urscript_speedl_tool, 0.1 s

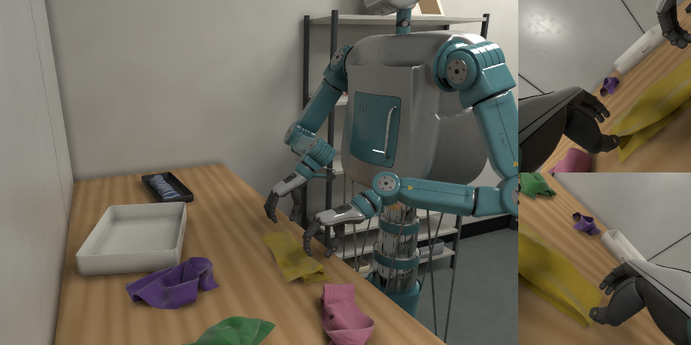R 63 467 1097, -7 100 -2, -97 -7 -25, 37, tips 15 21 124, 21 73 125, 4 73 126. L 138 467 884, -33 94 -8, 91 34 24, 37, tips 15 -21 124, 21 -73 125, 4 -73 125. Base. Camera 532, -1 29 96, 100 2 0

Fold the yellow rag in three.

speedl(in_tool([0.029, 0.026, -0.009, 0.14, 0.01, -0.11]), a=5) # right
rq_move(143) # right
set_thumb([0.000, 0.000, 0.000]) # right
set_index([0.000, 0.000, 0.000]) # right
set_middle([0.000, 0.000, 0.000]) # right
speedl(in_tool([0.018, -0.028, 0.005, -0.68, -0.03, -0.04]), a=5) # left
rq_move(145) # left
set_thumb([0.010, -0.008, 0.000]) # left
set_index([0.000, 0.000, 0.000]) # left
set_middle([0.000, 0.000, 0.000]) # left
set_base([0.000, 0.000, 0.00])
